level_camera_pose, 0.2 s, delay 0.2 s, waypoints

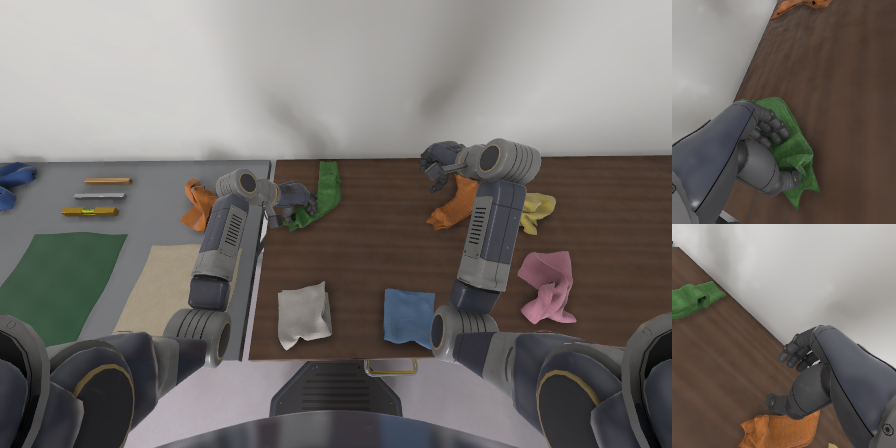R 229 506 457, -4 99 15, -21 -15 97, 45, tips 15 17 125, 21 77 125, 4 77 125, -12 77 122, -28 79 110. L -97 652 446, 6 100 4, -82 7 -57, 45, tips 15 -17 124, 21 -77 125, 4 -77 125, -13 -77 122, -28 -78 109. Base. Head 0 57. Camera 1470, 0 84 54, 100 0 0
R557626364496599515479485597045t500500500i500500500m500500500r500500500l500500500 L476663361506600504418507443045t500500500i500500500m500500500r500500500l500500500 B500500500 E500500

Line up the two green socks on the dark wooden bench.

R557627365497599515479485597045r500499500 L476664361506600504418508443044i500501501m500499499
